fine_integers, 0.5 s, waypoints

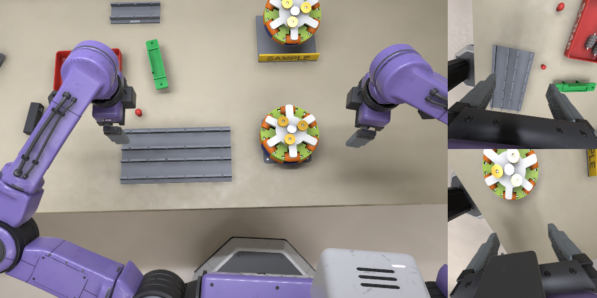R 449 -133 189, 1 1 -100, 99 -13 1, 94. L 437 361 177, 0 0 -100, 100 8 0, 94. Base. Camera 142 132 963, 29 1 -96, 5 -100 0
44855,-13259,18877,-23640,-20684,-180,9369,43720,36132,17723,-21347,-23037,53,9400,0,0,0

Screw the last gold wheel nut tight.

44639,-14555,19166,-23253,-21106,42,9369,43727,36144,17733,-21343,-23036,48,9400,10,5,1
